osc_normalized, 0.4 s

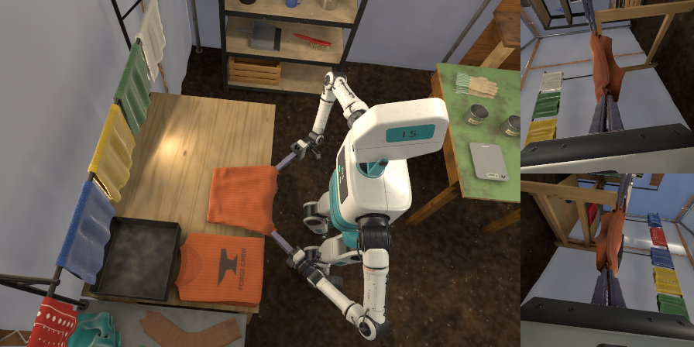R 349 -213 801, 72 69 -9, 7 6 100, 4. L 360 126 798, 69 -72 -9, -7 6 -100, 5. Base. Camera 487 595 2304, -3 -46 -89, -100 -5 6

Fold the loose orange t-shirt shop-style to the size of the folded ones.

[0.019, 0.001, 0.114, -0.125, 0.136, -0.003, 0.95, 0.013, 0.000, 0.122, 0.133, 0.121, 0.000, 0.94, 0.000, 0.000, 0.000]
